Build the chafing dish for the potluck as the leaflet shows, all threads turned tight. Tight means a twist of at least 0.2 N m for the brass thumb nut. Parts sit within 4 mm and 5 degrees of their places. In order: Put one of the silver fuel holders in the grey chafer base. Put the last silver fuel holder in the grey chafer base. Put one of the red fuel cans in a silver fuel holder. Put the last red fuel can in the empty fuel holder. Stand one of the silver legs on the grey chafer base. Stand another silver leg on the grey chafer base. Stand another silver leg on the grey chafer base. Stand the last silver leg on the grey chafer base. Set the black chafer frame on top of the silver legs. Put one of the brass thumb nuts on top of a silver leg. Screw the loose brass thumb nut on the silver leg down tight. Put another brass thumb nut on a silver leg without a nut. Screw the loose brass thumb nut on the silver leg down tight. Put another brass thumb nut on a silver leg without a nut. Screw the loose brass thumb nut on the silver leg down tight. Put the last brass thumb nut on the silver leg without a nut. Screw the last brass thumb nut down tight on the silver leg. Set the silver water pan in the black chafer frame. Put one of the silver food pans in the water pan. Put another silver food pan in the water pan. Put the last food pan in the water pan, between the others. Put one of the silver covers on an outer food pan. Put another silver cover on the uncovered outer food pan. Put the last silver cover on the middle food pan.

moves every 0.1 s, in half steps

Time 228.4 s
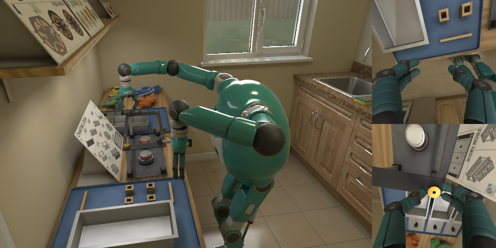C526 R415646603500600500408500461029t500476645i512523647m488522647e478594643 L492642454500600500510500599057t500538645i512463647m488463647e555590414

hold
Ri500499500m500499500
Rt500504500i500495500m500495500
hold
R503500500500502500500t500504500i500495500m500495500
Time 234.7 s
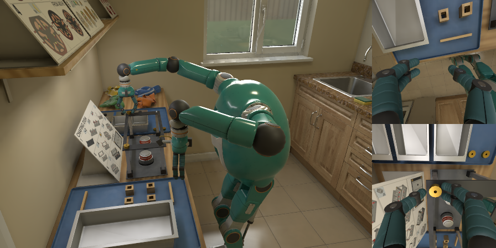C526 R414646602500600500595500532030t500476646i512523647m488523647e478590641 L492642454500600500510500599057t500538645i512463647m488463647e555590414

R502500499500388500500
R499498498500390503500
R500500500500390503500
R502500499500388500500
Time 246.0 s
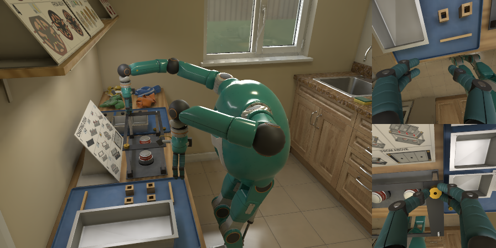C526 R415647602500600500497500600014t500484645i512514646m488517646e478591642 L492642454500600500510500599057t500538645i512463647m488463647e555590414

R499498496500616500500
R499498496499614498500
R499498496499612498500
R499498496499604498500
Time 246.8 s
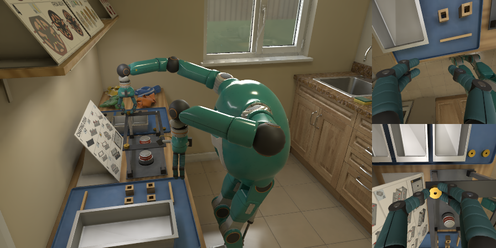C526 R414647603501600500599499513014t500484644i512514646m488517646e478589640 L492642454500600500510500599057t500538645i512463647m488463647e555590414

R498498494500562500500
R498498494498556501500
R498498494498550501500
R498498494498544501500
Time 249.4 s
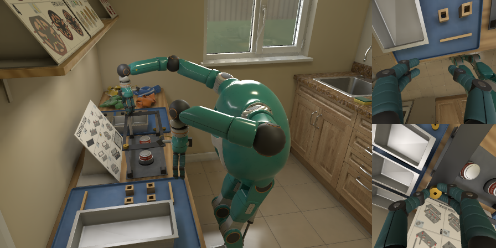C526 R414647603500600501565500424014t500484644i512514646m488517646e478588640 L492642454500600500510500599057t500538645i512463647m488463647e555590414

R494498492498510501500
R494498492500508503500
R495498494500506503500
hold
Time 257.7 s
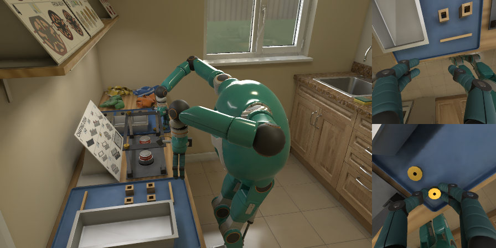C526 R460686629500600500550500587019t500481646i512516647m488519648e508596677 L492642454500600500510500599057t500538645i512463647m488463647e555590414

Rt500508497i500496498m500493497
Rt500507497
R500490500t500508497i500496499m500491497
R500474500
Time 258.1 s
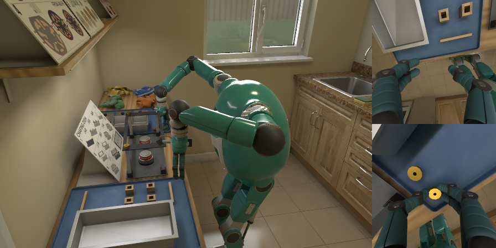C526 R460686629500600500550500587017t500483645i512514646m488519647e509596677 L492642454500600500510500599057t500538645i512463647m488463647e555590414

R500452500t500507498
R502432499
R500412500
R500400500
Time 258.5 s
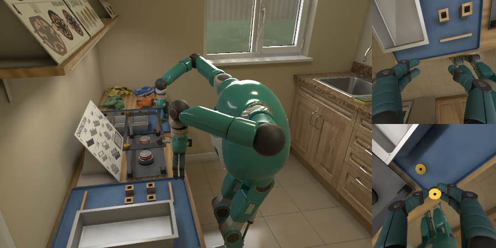C526 R460671629500600500550501586017t500482645i512514646m488518647e513591678 L492642454500600500510500599057t500538645i512463647m488463647e555590414

R502394499
R502392499t500509497i500496499m500490497
R501396486500490500500t500510496i500495498m500489496
R502404465500476500500t500511496e486476483
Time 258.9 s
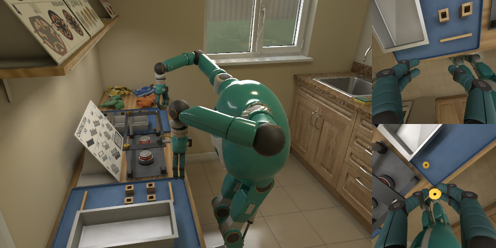C526 R460648628499600499548501588016t500483645i512514646m488518647e516587678 L492642454500600500510500599057t500538645i512463647m488463647e555590414

R503420441502460499500
R505440418502446499500t500508497i500496499m500490497
R507464401500436497500t500507497i500498499m500491497
R506482394500432500500
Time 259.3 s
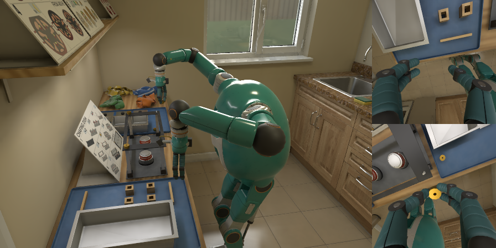C526 R461635611500600500512500599016t500483645i512513646m488518647e506583671 L492642454500600500510500599057t500538645i512463647m488463647e555590414

R507494391500430500500t500507498i500497499e432486439
R508498393500428500500
R508498393498428501500
R507500391497428500500
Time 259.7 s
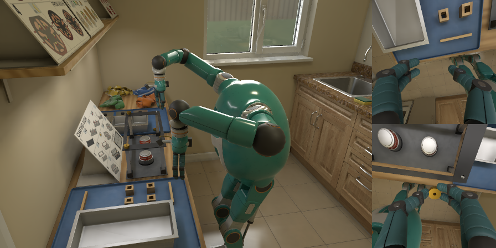C526 R463634588500600500459500591016t500482646i512513646m488518647e491581656 L492642454500600500510501599057t500538645i512463647m488463647e555590414

R507500391499428498500
R508500393500430500500
R508500393498430501500e454502409
R507500391498428501500e460500404
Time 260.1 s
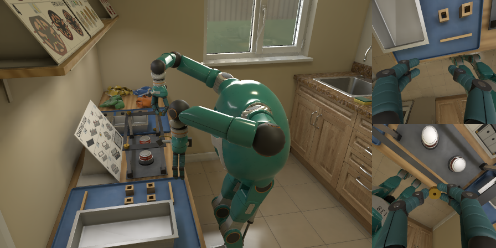C526 R465634564500600500418500557016t500482646i512514646m488518647e479582637 L492642454500600499510501599057t500538645i512463647m488463647e555590414

R508500393500428500500e467502400
R508500393500428500500
R508498393498428501500
R506502394498430501500
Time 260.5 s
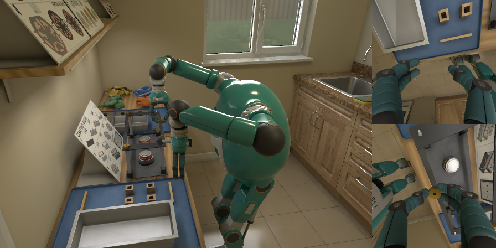C526 R466634540500600501400500505016t500482646i512514646m488518647e473583614 L492642454500600500510501599057t500538645i512463647m488463647e555590414

R506500400498434501500t500509497i500496499m500490497
R506500410498440501500t500508497i500498499m500491497
R506508425497450500500
R504522445498462501500
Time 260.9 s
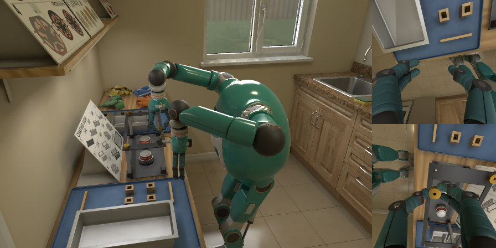C526 R468634520500600501408501461016t500483646i512514646m488518647e473586594 L492642454500600500510501599057t500538645i512463647m488463647e555590414

R502530465500476500500i500497499
R500530484500488500500
R499522496
R502512499498498501500
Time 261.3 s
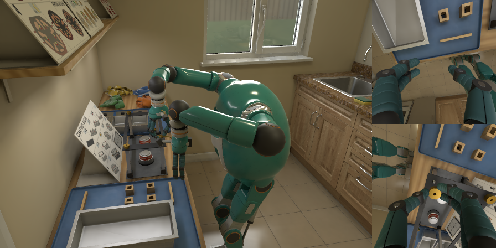C526 R468640516500600501413501451016t500483645i512514646m488518647e473589589 L492642454500600500510500599057t500538645i512463647m488463647e555590414

hold
hold
hold
R500500500
R502504496
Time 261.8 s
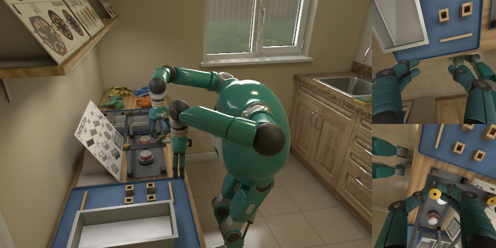C526 R468641515500600500413500450016t500483645i512514646m488518647e473589590 L492642454500600500510500599057t500538645i512463647m488463647e555590414

R505508493
R505508493
R505508493
R505508493501500502500
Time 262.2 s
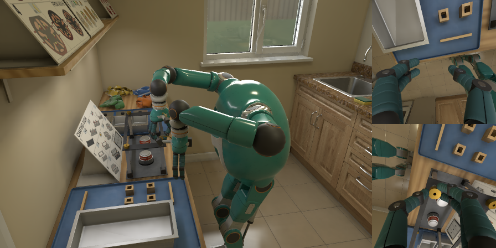C526 R469643514500600500413500450016t500483645i512514646m488518647e473590588 L492642454500600500510500599057t500538645i512463647m488463647e555590414

R503508495
R500506497
R500508500
R500508500
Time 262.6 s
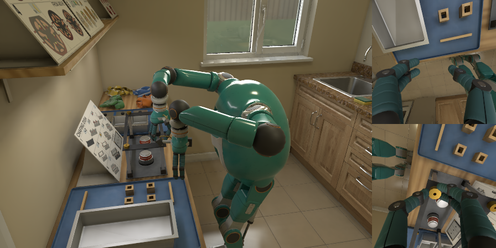C526 R469644513499600501413500450016t500483645i512514646m488518647e473591587 L492642454500600500510500599057t500538645i512463647m488463647e555590414

R500508500
R500506500
R500506500
R500500500
hold
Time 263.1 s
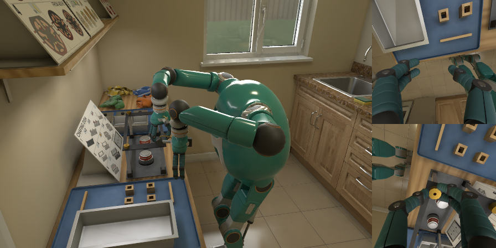C526 R469646513499600501413500450016t500483645i512514646m488518647e473592587 L492642454500600500510500599057t500538645i512463647m488463647e555590414

hold
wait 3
R500498500497548500500
R499498498497596500500
R497500497499614498500
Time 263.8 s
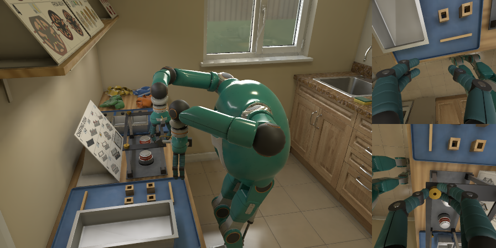C526 R469646513499600500402499483016t500483645i512514646m488518647e473591588 L492642454500600500510500599057t500538645i512463647m488463647e555590414

R497500497499614498500t500508497m500490496
R497500497500614500500t500509496i500496499m500489496
R497498497500614500500t500510496i500495499m500488496
R496498498499614498500
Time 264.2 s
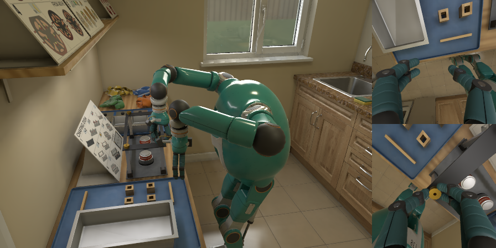C526 R469646513499600500422499563016t500483645i512514646m488518647e474588587 L492642454500600500510500599057t500538645i512463647m488463647e555590414

R496498498499614498500
R496498498500616500500e507478496
R496500498500616500500
R494500499500614500500
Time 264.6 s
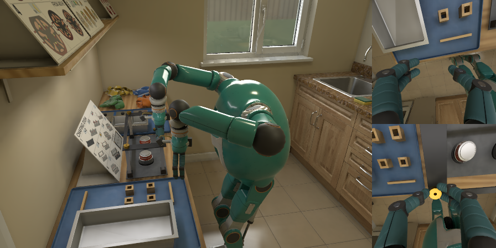C526 R468646513499600500497499600016t500483645i512514646m488519647e475585587 L492642454500600500510500599057t500538645i512463647m488463647e555590414

R496498501499614498500
R496498501499614498500
R498500501500614500500
R498498501500616500500e510474500
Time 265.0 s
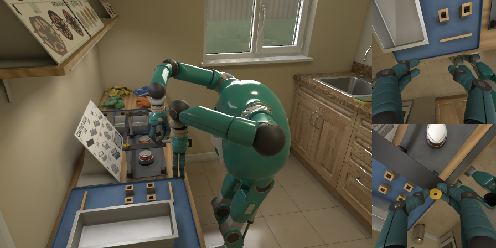C526 R467646514500600501573500568016t500484645i512514646m488519647e476581587 L492642454500600500510500599057t500538645i512463647m488463647e555590414

R498500501500616500500
R498500501500614500500
R500498500500614500500
R500498500500614500500
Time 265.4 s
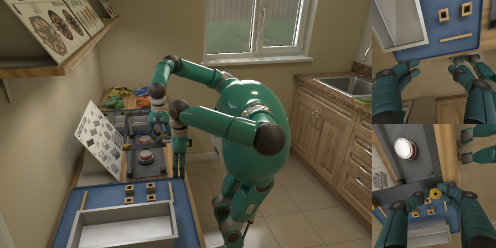C526 R468646514500600501599500489016t500484645i512514646m488519647e479576587 L492642454500600500510500599057t500538645i512463647m488463647e555590414

R500500500500616500500
R500500500500614500500e518468493
R500498500500614500500
R502500499500614500500
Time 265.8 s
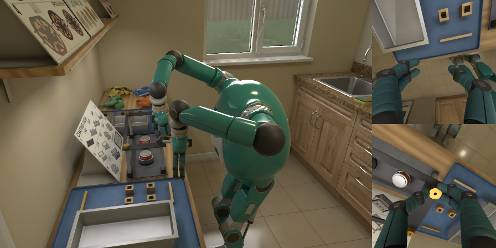C526 R469646515501600500557500418016t500483645i512514646m488519647e482570586 L492642454500600500510500599057t500538645i512463647m488463647e555590414

R502500499500608500500
R500498500500568500500
R497498500500524500500
hold
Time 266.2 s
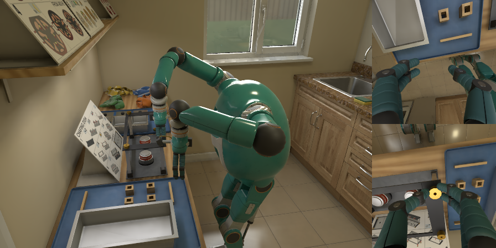C526 R469646514500600500508500400016t500483645i512514646m488518647e484566585 L492642454500600500510500599057t500538645i512463647m488463647e555590414

hold
R496500498t500505499i500497499m500494498
R495500497t500499500i500499500m500499500
R493498498500498500500t500499500i500502500m500502500
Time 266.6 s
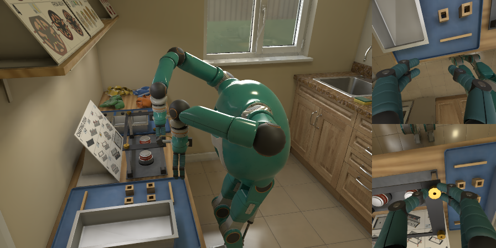C526 R469646514501600500508500400018t500481646i512514646m488518647e484566584 L492642454500600500510500599057t500538645i512463647m488463647e555590414

R493500498500490500500t500498499i500503500m500503500
R494500499500452500500t500497499i500505500m500505500
R497500500498410501500t500496500i500508500
R497500500498390501500t500496500i500508500
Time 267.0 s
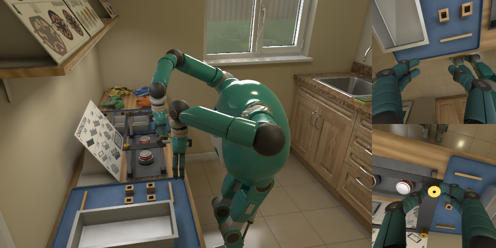C526 R468645514501600499551499414027t500477645i512520646m488523647e483569585 L492642454500600500510500599057t500538645i512463647m488463647e555590414

R499502498501386502500t500498500i500505500
R499500498501386502500
R502500499500384500500
R500500500500386500500
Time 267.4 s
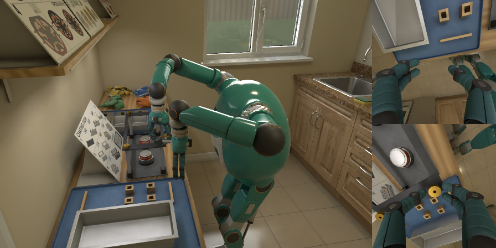C526 R468646514501600500598499483030t500476645i512523647m488523647e479575586 L492642454500600500510500599057t500538645i512463647m488463647e555590414

R499502498498386501500
R500500497498384501500
R502500499501386502500
R502500499501386502500
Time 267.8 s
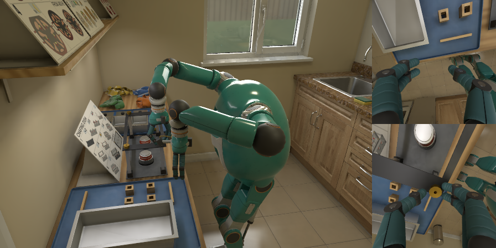C526 R468646513500600501577500563030t500476645i512523647m488524647e477580587 L492642454500600500510500599057t500538645i512463647m488463647e555590414

R502500499500386500500e494514502
R501502502500386500500
R501500502498384501500
R502500499498384501500
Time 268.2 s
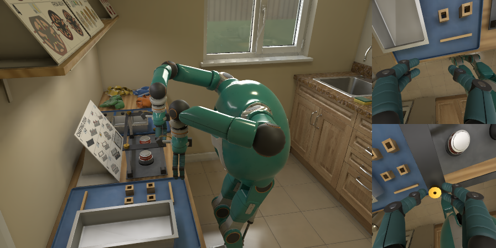C526 R468646513500600500502500600030t500476645i512523647m488524647e475584588 L492642454500600500510500599057t500538645i512463647m488463647e555590414

R502500499500386500500
R502500499500386500500
R500500503500386500500
R501500502500386500500
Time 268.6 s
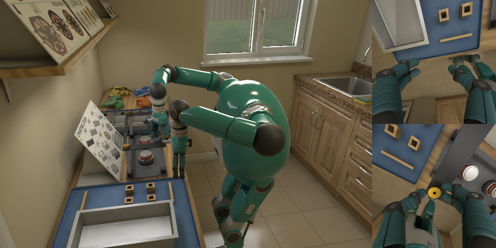C526 R469646513500600500426500567030t500476645i512523647m488524647e474588588 L492642454500600500510500599057t500538645i512463647m488463647e555590414

R501500502498386501500e497508503
R501500502498386501500
R500500503500386500500
R498502501500386500500
